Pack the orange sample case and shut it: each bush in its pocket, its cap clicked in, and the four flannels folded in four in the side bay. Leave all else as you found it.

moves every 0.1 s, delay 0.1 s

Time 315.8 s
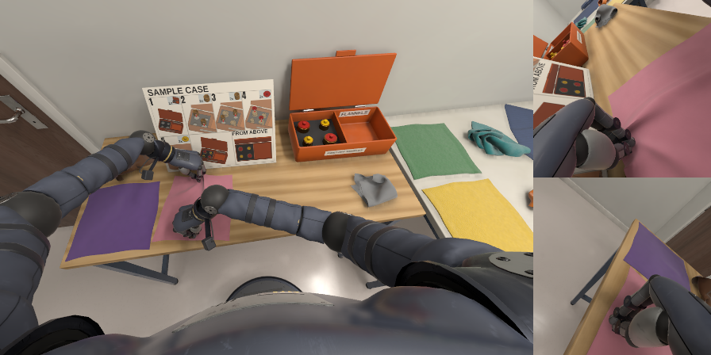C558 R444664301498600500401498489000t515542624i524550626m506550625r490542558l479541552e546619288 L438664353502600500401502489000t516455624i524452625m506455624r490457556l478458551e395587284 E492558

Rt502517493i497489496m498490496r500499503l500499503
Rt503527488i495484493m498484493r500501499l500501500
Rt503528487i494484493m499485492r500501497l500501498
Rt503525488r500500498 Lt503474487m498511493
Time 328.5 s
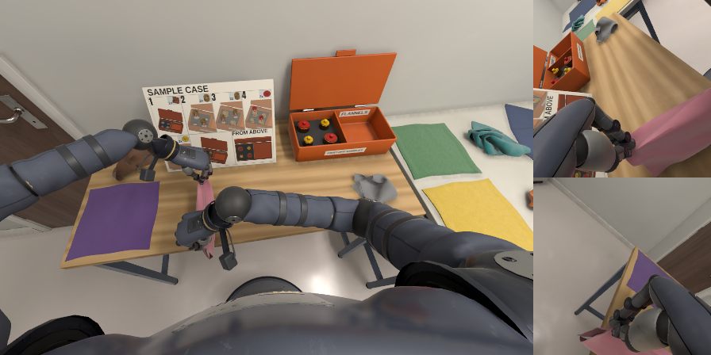C558 R459642286490600499402490484000t513538625i523545624m506549626r490543556l478542551e565615294 L451642337491600499402491485000t513459624i524455624m506452625r490457556l478458551e384573280 E492558

R516512502499500505500 L516511502500500505500
R516513501499500505500 L515512502500500505500
R516513502499500504500 L516512502499500505500
R515513502499500504500 L516513502499500504500m497521486
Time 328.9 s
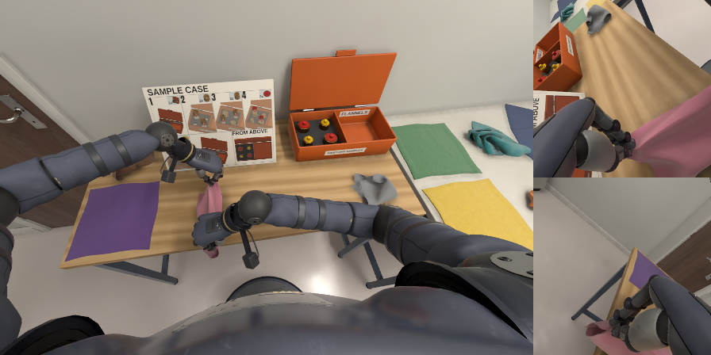C558 R465647287483599498403483484000t513538625i523545624m506549626r490543556l478542551e576616290 L458647338483599498403483485000t513459624i524454624m506451626r490457556l478458551e390575285 E492558

R515513502499500505500 L515513502500500504500
R516513502499500505500 L515513502500500504500
R516513502500500504500 L516512502500500505500
R515513502500500504500 L516512502499500505500
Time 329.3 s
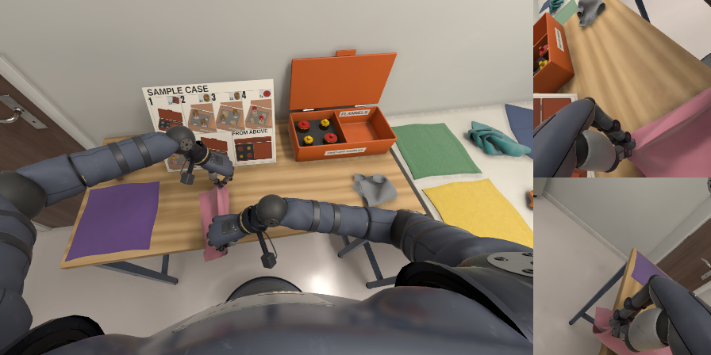C558 R472653288477597496404477484000t513538625i523545624m506548626r490543556l478542551e585615286 L464653339477597497404477485000t513459624i524454624m506451626r490457556l478458551e397578290 E492558

R515513502499500505500 L516512502499500505500
R516513502499500505500 L516513502500500505500
R516513502499500505500 L515513502500500505500e519502511
R515512502499500505500 L514511501500500504500
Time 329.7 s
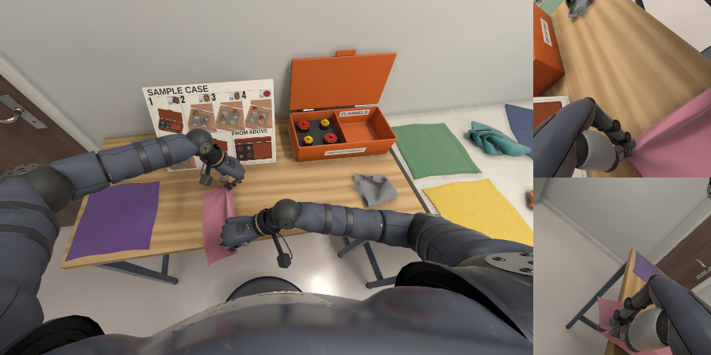C558 R478658289470595496406470485000t513538625i523545624m506548626r490543556l478542551e593612284 L471658340470595495406470486000t513459624i524454624m506451626r490457556l478458551e405580295 E492558

R512510502499500504500 L512509502500500503500
R507506501500500502500 L507506501500500502500
hold
hold
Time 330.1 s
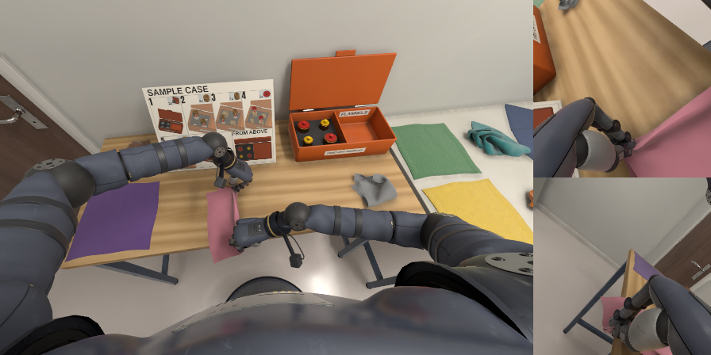C558 R482662289466594495407466485000t513538625i523545624m506548626r490543556l478542551e596610283 L475662341466594495407466486000t513458624i524454624m506451626r490457556l478458551e409581297 E492558

hold
L500500500
hold
R499499499
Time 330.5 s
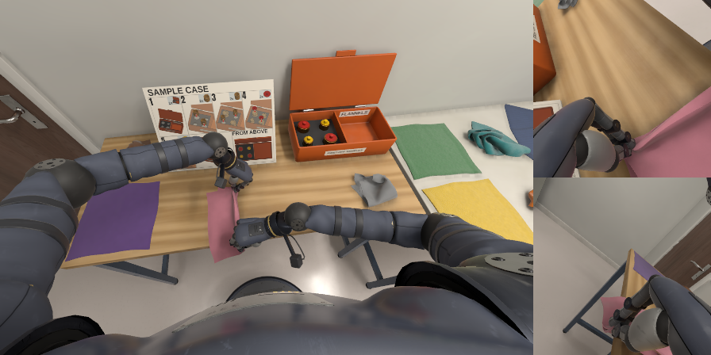C558 R482662289466594495407466485000t513538625i523545624m506548626r490543556l478542551e597610284 L475662341466594495407466486000t513458624i524454624m506451626r490457556l478458551e409581297 E492558

hold
hold
hold
R502501500t507540478i494486492m498482488r500499501l500500501 L501501500t507463479i494515492m498518488l500500501
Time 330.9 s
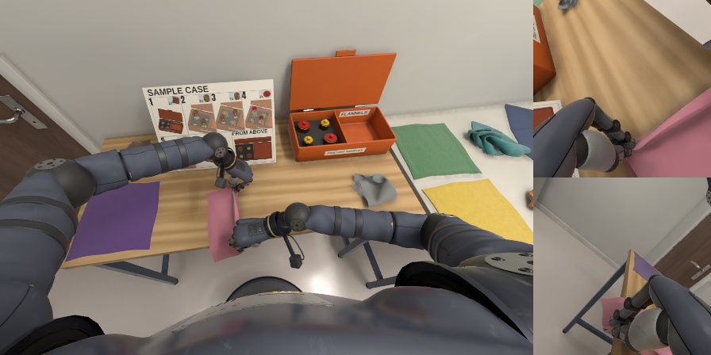C558 R482661289466594495407466485000t513538625i523545624m506548626r490543556l478542551e597611284 L475662341466594495407466486000t513458624i524454624m506451626r490457556l478458551e409581297 E492558

R503502500t504520491i500503500m499496495r500498503 L503501500t504482491i498501498m499503495r500502503
R504502500t502496498i501516501m500514499r500499505l500499504 L503502500t502507499i501485501m500485501r500503507l501502505
R503502500t502487500i501523502m500519500r500498506l501498505 L503502501t502517501i501480502m500482500r500502509l501503507
R503502500t502483501i499521500m501518500r500499504 L503502501t501520501i501480500m501482500r500501507l501502506
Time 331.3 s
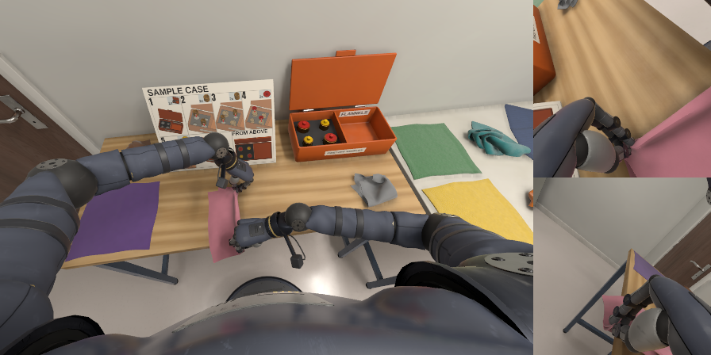C558 R483662289466594495407466485000t514540623i524554625m506556624r490542559l478541553e597610283 L476662341466594495407466486000t515459623i524446625m506443625r490460561l478460554e410581298 E492558

R503501501t500487501i499512500m500510500r500500502 L504501500t500514501i499488500m500491499l500501504
Rt500496500i499503500m500503500r500500502l500500502 Lt500505500i499496499m500497500
R501500500i500499500m500499500r500500502 Lt500500501m500501500
Rr500500502l500500502 Lt500499500
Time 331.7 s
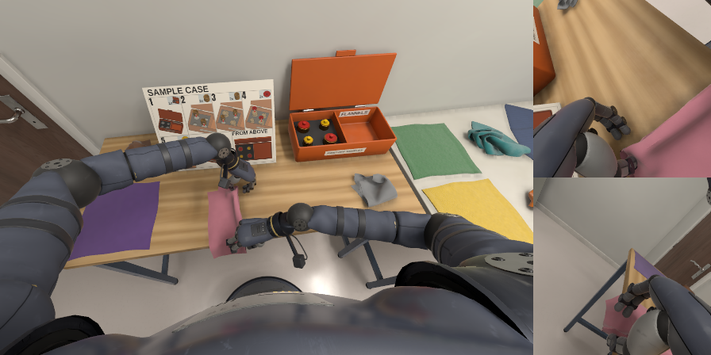C558 R484662289466594495407466485030t515525624i523570625m506569625r490541563l478540557e598610283 L477663341466594495407466486030t515476624i524431625m506430625r490460566l478461559e411582298 E492558

Rr500500502
hold
Rr500499501l500499501 Li500500501
hold
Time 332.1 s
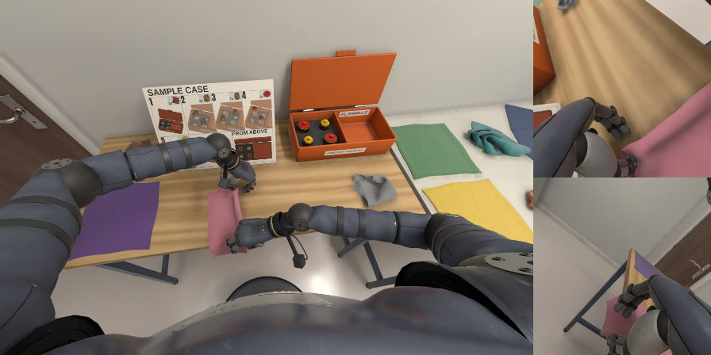C558 R484663289466594495407466485029t515525624i524569625m506568625r490541565l478540559e598610283 L477663341466594495407466486028t515475624i524431625m506431625r490460566l478461559e411582298 E492558

Rl501499501
hold
hold
R502493500 L501494500500500498500
R504486501 L503486500500500496500
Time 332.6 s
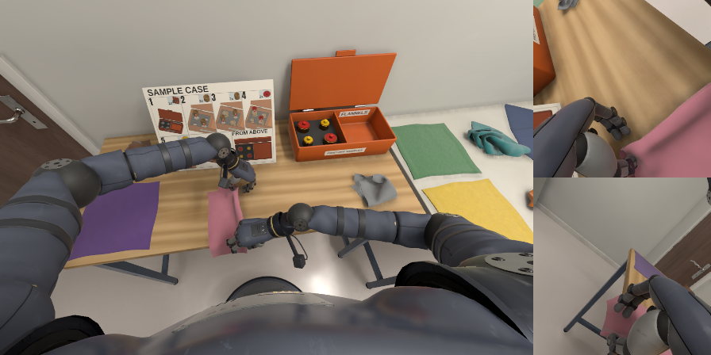C558 R484662289466594495407466485029t515525624i524569625m506568625r490540566l479539560e598609283 L477662341466594495407466486028t515475624i524432626m506431625r490460566l478461559e411582298 E492558

R506481501 L505480501501500494500
R506479500 L506479501501500493500
R506480500 L506480501501500493500
R505483501 L504483501501500494500
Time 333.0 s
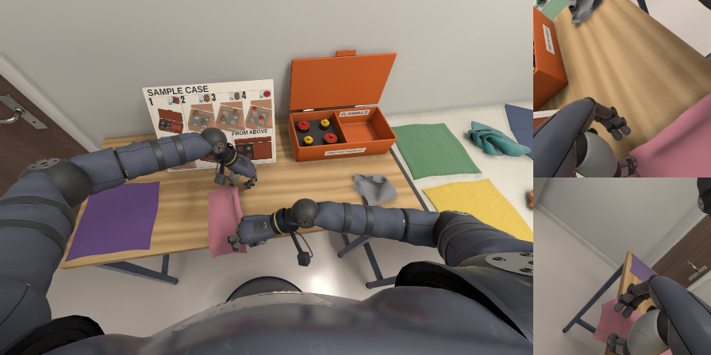C558 R486654290466594495407466485029t515525624i524569625m506568625r490540566l479539560e602606284 L479655341475597496404475485028t515475624i524431626m506431625r490460566l478461559e407580297 E492558

R504490501 L502490500
R501497500
hold
L500500500
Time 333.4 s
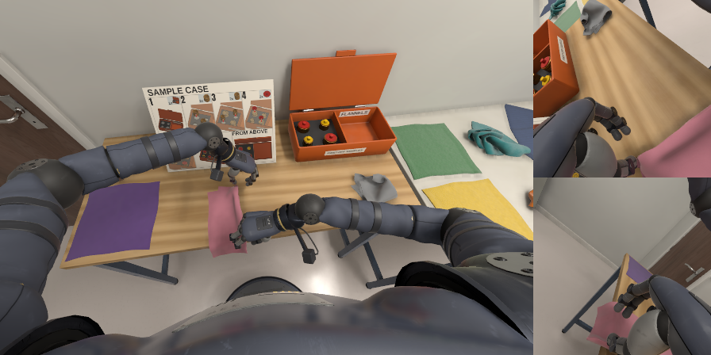C558 R487651290466594495407466485029t515525624i524569625m506568625r490540566l479539560e603605284 L480651341479598497403479485028t515475624i524431626m506431625r490460566l478461559e405579296 E492558

R501500500 L500500500500500499500
R503500500 L498500499500500496500
R507499501500500501500 L495501498501500493500
R510499502499500502500 L493502496502500489500
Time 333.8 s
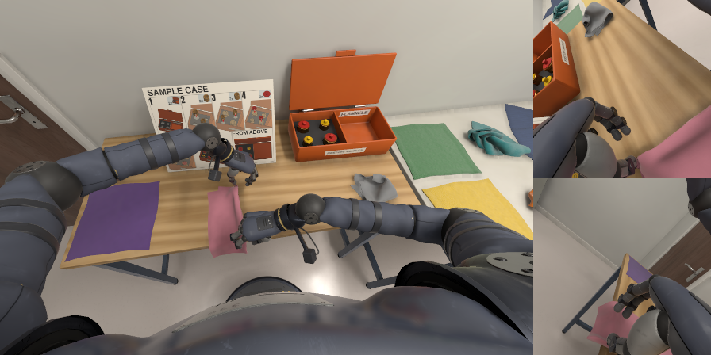C558 R489651290466594495407465485029t515525624i524569625m506568625r490540566l479539560e604604284 L480651341484599498402484485028t515475624i524431626m506431625r490460566l478461559e403580294 E492558

R513498503 L491503495502500487500e481508482
R515498504500500502500 L490503495502500485500e480510479
R516498504 L489503496502500483500e482513476
R516499504500500502500 L489504495502500483500
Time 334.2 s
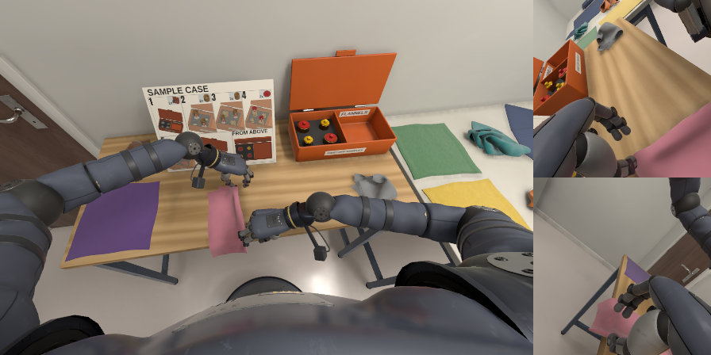C558 R495650292463593495408463485029t515525624i524569625m506568625r490540566l479539560e610600283 L477652339506600501401506485028t515475624i524431626m506431625r490460566l478461559e395585285 E492558

R516499504 L489503495503500483500
R516499503499501502500 L489504495503500483500
R516498503 L489504495503500483500
R517498504500500502500 L490505495502500484500
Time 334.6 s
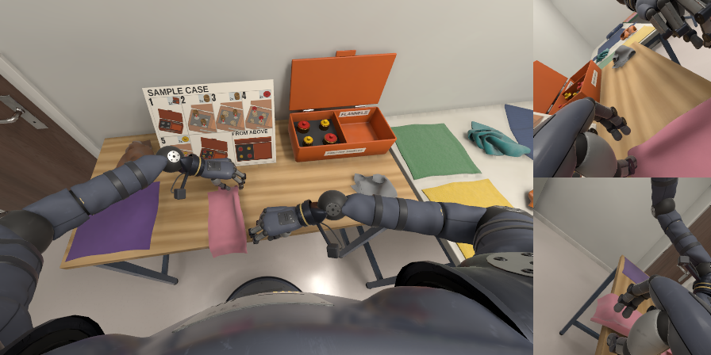C558 R502649293461592494409460486029t515525624i524569625m506568625r490540566l479539560e616595281 L473654337530595505406531486028t515475624i524431626m506431625r490460566l478461559e391593274 E492558

R517499504500500502500 L490505495502500484500
R520500506499500502500 L490506496503500485500
R523501507499500503500 L492508496502500488500
R525502509499500504500 L495509498501500493500
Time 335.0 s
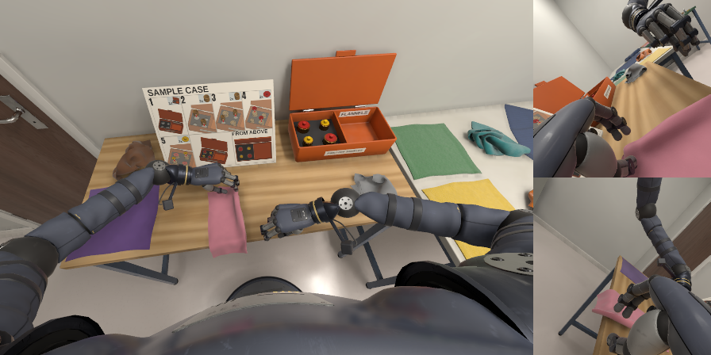C558 R510649296457590494411457486029t515525624i524569625m506568625r490540566l479539560e621591276 L470656336550586508415550487028t515475624i524431626m506431625r490460566l478461559e392601266 E492558

R526504511499500504500 L498510499501500497500
R526505512500500504500 L499510500
R525504511500500503500 L499509500
R521503509500500503500 L499508500
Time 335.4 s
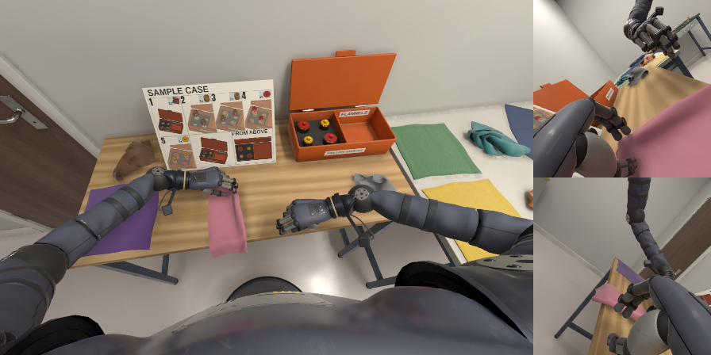C558 R521650300452588493413452487029t515525624i524569625m506568625r490540566l479539560e624589270 L469660336552585509416553487028t515475624i524431626m506431625r490460566l478461559e394604265 E492558

R516503507 L500507499
R509502504499500501500
L500501500
hold
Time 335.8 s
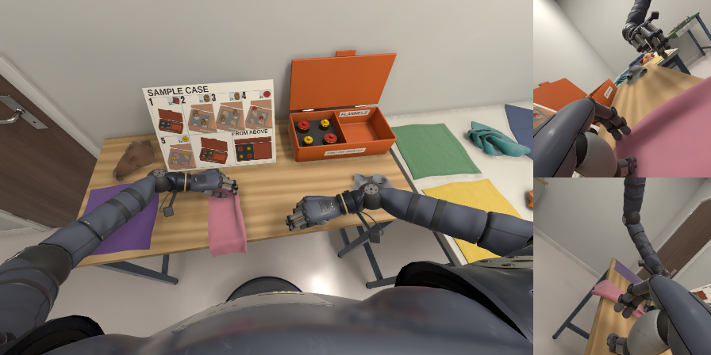C558 R525651302450586493415450487029t515525624i524569625m506568625r490540566l479539560e625589269 L468662335552585509416553487028t515474624i524431626m506431625r490460566l478461559e395604265 E492558

hold
L502500500
L505500501t500501501
L507500502e502499505
Re501498503 L506501502
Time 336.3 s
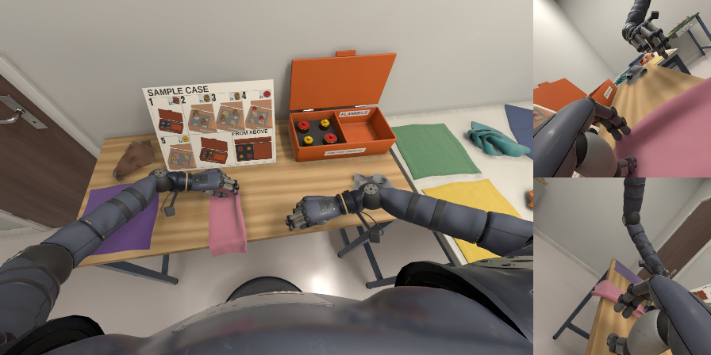C558 R525651302450587493414450487029t515525624i524569625m506568625r490540566l479539560e625589269 L470662336552585508416553487028t515474625i524431626m506431625r490460566l478461559e396604266 E492558

L505501501
L506500501t500502500
L507500501
L506501502
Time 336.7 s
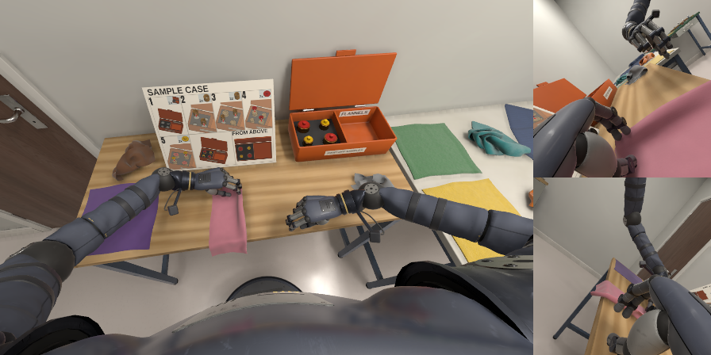C558 R525651302450587493414450487029t515525624i524569625m506568625r490540566l479539560e626588269 L473661336552585508416553487028t515474624i524431626m506431625r490460566l478461559e396604267 E492558

L506501502t500502500
L506501502
L506500501
L506500501
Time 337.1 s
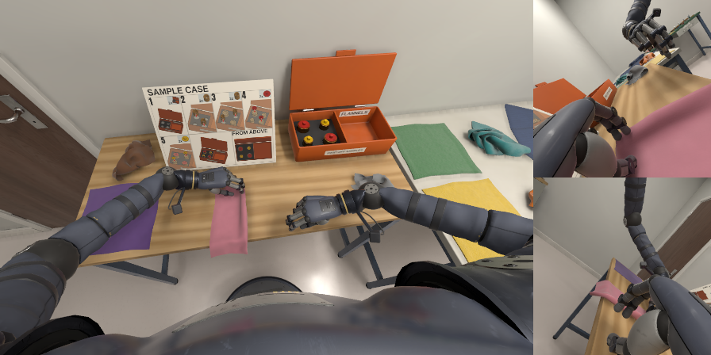C558 R525651302450587493414450487029t515525624i524569625m506568625r490540566l479539560e626588269 L475661337552585508416553487028t515474624i524431626m506431625r490460566l478461559e398605268 E492558

L507501501
L506501502
hold
hold
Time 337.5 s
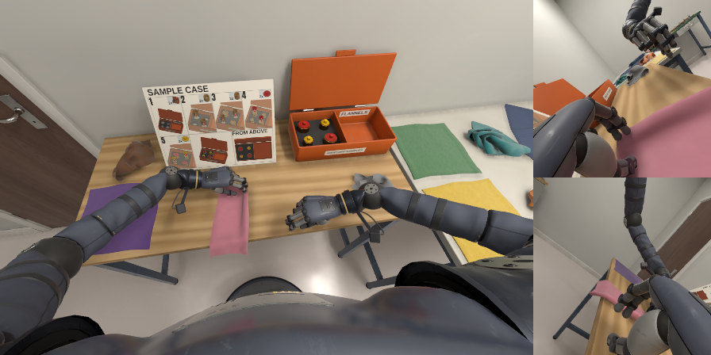C558 R525651302450587493414450487029t515525624i524569625m506568625r490540566l479539560e626588269 L477661338552585509416553487028t515475624i524431626m506431625r490460566l478461559e399605269 E492558

hold
L498495500500501498500t500502501
L494489500500502497500
L488489500500502496500
L482493500501502496500t500499499
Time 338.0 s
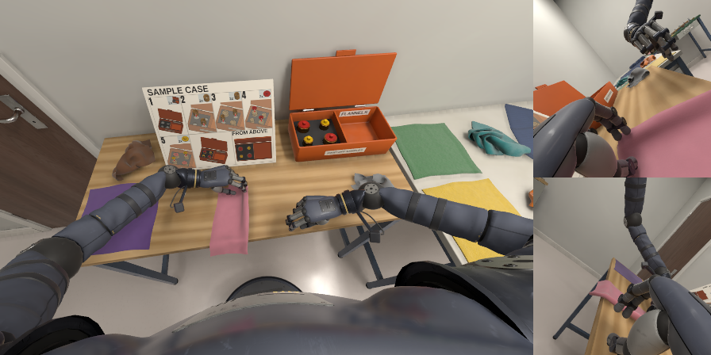C558 R525651302450587493414450487029t515525624i524569625m506568625r490540566l479539560e626588269 L476658338554584507417555489030t515477625i524431626m506431625r490460566l478461559e398605268 E492558

L478497499500502496500t500498499e495497497
L477499500500502496500e496496499
L478502500500502496500
L480505500500501497500
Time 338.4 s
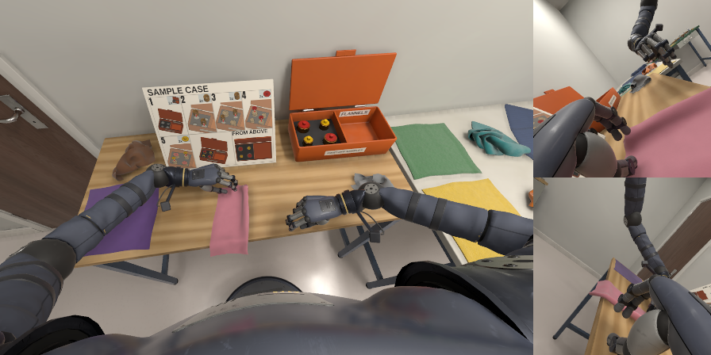C558 R525651302450587493414450487029t515525624i524569625m506568625r490540566l479539560e626588269 L467657338559580507420560491028t515475624i524431626m506431625r490460566l478461559e396604267 E492558

L487510500
L493512500
L498509499
hold
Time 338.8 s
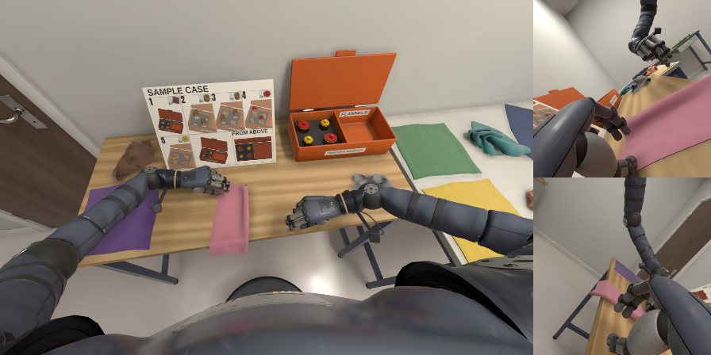C558 R525651302450587493414450487029t515525624i524569625m506568625r490540566l479539560e626588269 L462661337561579506422561492028t515474624i524431626m506431625r490460566l478461559e398605267 E492558

hold
Lt500502501
L501501500
L503501501
L505501501t500503501
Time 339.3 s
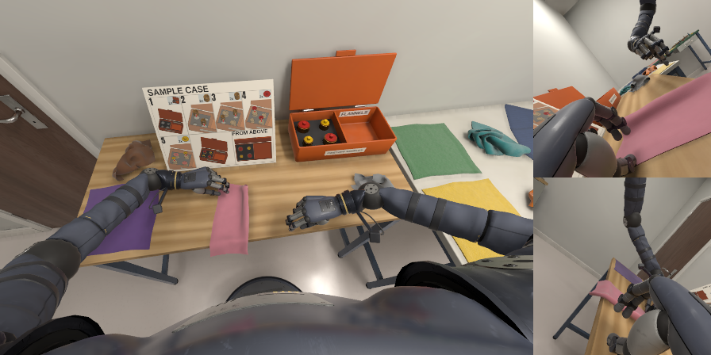C558 R525651302450587493414450487029t515525624i524569625m506568625r490540566l479539560e626588269 L462661338561579506421561492026t515473624i524431626m506431625r490460566l478461559e398605268 E492558

L506501502
L506501502t500504500
L506501502t500505500
L507501502
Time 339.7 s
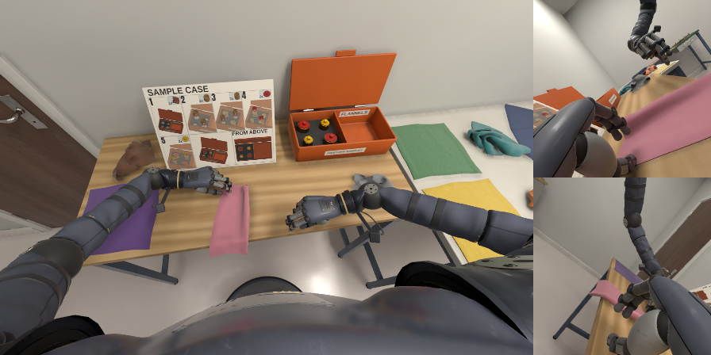C558 R525651302450587493414450487029t515525624i524569625m506568625r490540566l479539560e626588269 L464661338561579506421561492027t515473624i524431626m506431625r490460566l478461559e399606268 E492558

L507501502
L507501501t500505501
L507501501
L507501502t499504501
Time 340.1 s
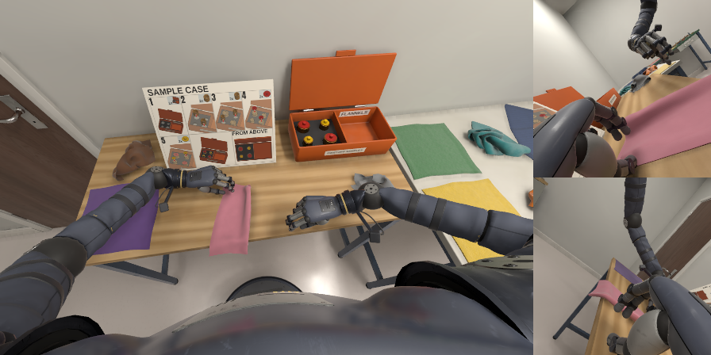C558 R525651302450587493414450487029t515525624i524569625m506568625r490540566l479539560e626588269 L467661339561579506421561492028t515475624i524431626m506431625r490460566l478461559e400606269 E492558

L506502502t499504501
L506502502
hold
hold
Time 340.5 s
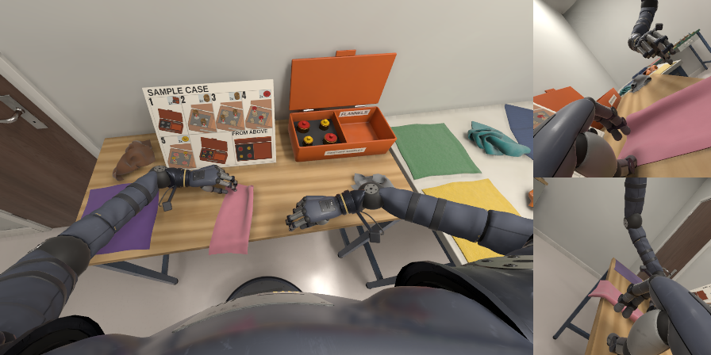C558 R525651302450587493414450487029t515525624i524569625m506568625r490540566l479539560e626588269 L469661339561579506421561492028t515474624i524431626m506431625r490460566l478461559e401606270 E492558

hold
L499495498500498500500t499514500i500492499m500492500
L497488496500496501500t499525499i500484499m500484500e484494490
L494479494500494501500t500533498i500478500m500478500e476489484
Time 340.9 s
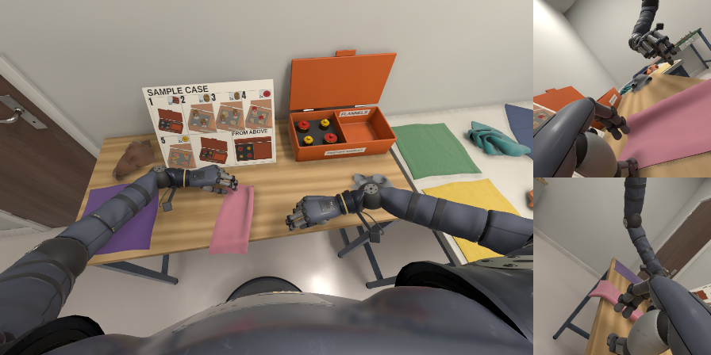C558 R525651302450586493414450487029t515525624i524569625m506568625r490540566l479539560e625588269 L468659338560580508421560489047t514486625i524424625m506424625r490460566l478461559e398605267 E492558

L492474490500492501500t501516499
L492477483501488501500t501503500
L494482476501486500500t500494501
L496488470501484498500
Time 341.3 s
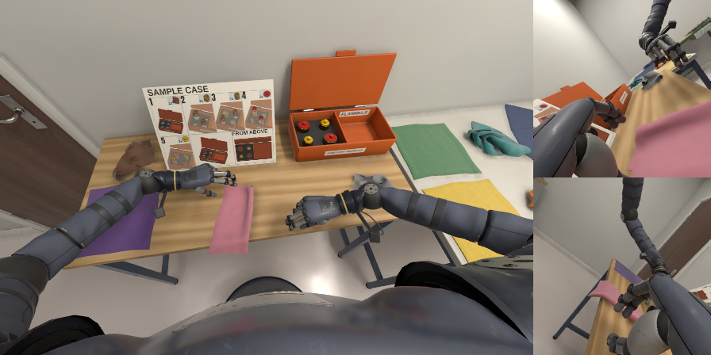C558 R525651302450587493414450487029t515525624i524569625m506568625r490540566l479539560e626588269 L465650332556581518423559477077t515501624i524408626m506408625r490460566l478461559e386601255 E492558

L497493467501483497500
L497495465502483497500e485493452
L498495465502483497500e490494452
L498496465501483498500e499501446
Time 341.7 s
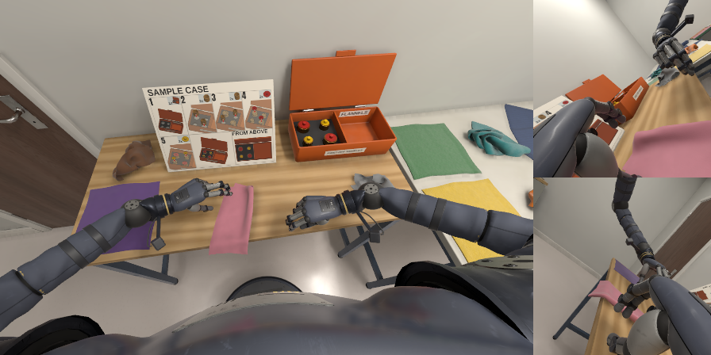C558 R525651302450586493414450487029t515525624i524569625m506568625r490540566l479539560e626588269 L464647319553578533433563460075t515498625i524408626m506408625r490460566l478461559e379598234 E492558

L499496466501483498500e508506441
L499496466502483497500e516508438
L500497466502483497500e526510434
L501500468502483497500
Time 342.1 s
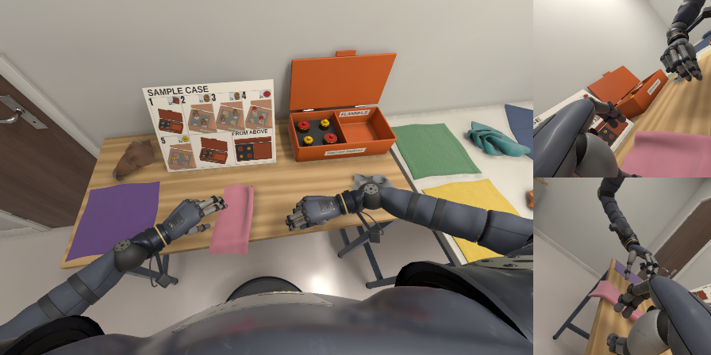C558 R525651302450587492414450487029t515525624i524569625m506568625r490540566l479539560e626588269 L463645305546575547447566446075t515498625i524408626m506408625r490460566l478461559e385600208 E492558

L502503470503483498500
L504508472504483498500
L505511473504483498500
L506514475504484498500
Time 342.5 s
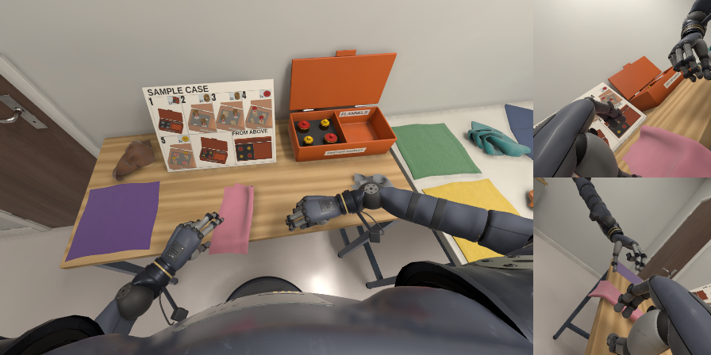C558 R525651302450587493414450487029t515525624i524569625m506568625r490540566l479539560e626588269 L463647293535571561464570439075t515498625i524408626m506408625r490460566l478461559e413605179 E492558

L508515476504484498500e592495461
L509517478505484498500e588490474
L509518481505484498500e581489487
L509522488505485498500e564495500
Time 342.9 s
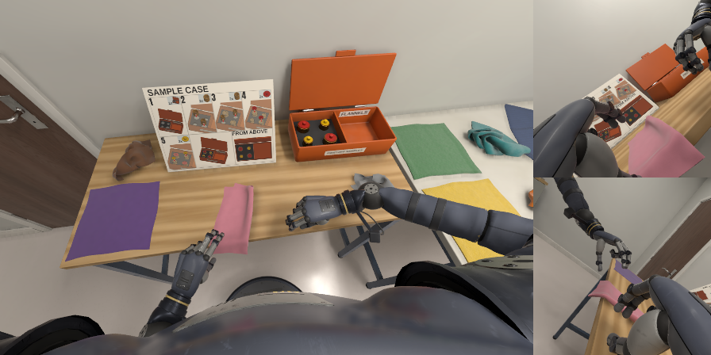C558 R525651302450587493414450487029t515525624i524569625m506568625r490540566l479539560e625588269 L466654284521566572481575437075t515498625i524408626m506408625r490460566l478461559e450601167 E492558

L510527496505487498500e545505511
L510529504505489498500e527513518
L508528509505491499500e515517520
L507523509504494500500e507516518
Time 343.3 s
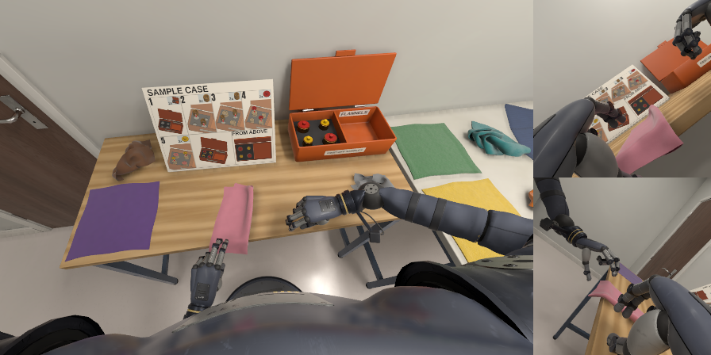C558 R525651302450587493414450487029t515525624i524569625m506568625r490540566l479539560e625588269 L469665285509559580493581441075t515498625i524408626m506408625r490460566l478461559e464605173 E492558

L505518506503496500500e503512514
L503510503e501506507
L501503501500499500500e500502502
hold
